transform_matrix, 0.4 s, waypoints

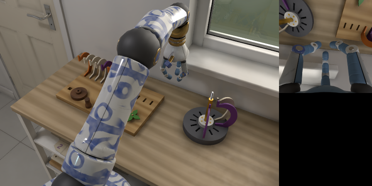R 650 43 186, 2 -3 -100, 39 92 -2, 25, tips 0 -21 147, 18 10 146, -17 10 146. Base. Camera -81 -254 816, 62 39 -68, 52 -85 -2
matrix: -0.921 0.390 0.020 0.650 0.389 0.920 -0.035 0.043 -0.032 -0.024 -0.999 0.186; gripper: 0.025; thumb: 0.000 -0.021 0.147; index: 0.018 0.010 0.146; middle: -0.017 0.010 0.146
base: 0.000 0.000 0.000

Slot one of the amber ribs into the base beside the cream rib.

matrix: -0.997 0.080 0.016 0.637 0.080 0.997 -0.007 0.204 -0.016 -0.006 -1.000 0.185; middle: -0.018 0.010 0.147
